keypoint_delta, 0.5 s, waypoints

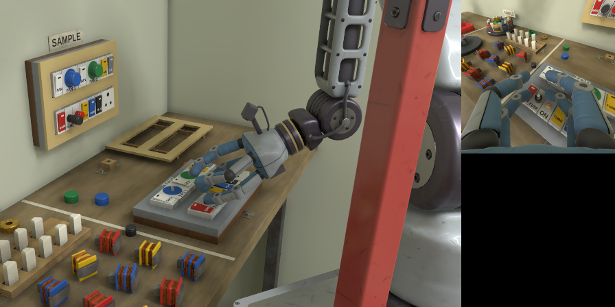R -22 406 795, -85 47 -22, -25 0 97, 23, tips 18 -20 147, 18 20 147, -18 19 146, -18 -20 147. Base. Camera 1265, 2 40 92, 100 -5 0

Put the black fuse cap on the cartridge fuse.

R454474508540515455514515461t500496500i500504500m500505500r500496500 B500500500
